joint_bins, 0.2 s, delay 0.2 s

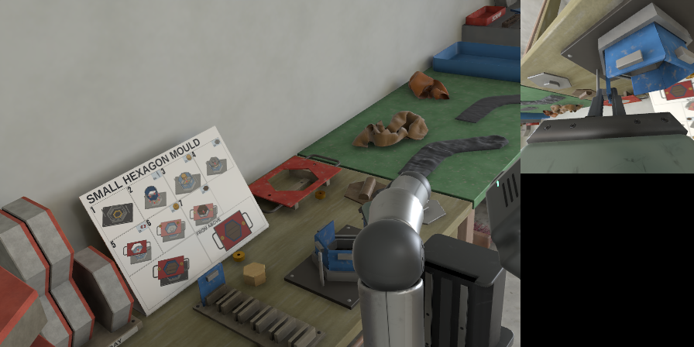R joints 125 8 -31 105 47 38 -64, -424 -333 902, -35 -60 -71, 86 -50 0, 14. Torso joints 239. Base. Camera 560 288 1660, -63 -62 -46, -65 75 -11

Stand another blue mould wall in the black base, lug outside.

129 130 129 131 134 125 122 1 128 128 128 128
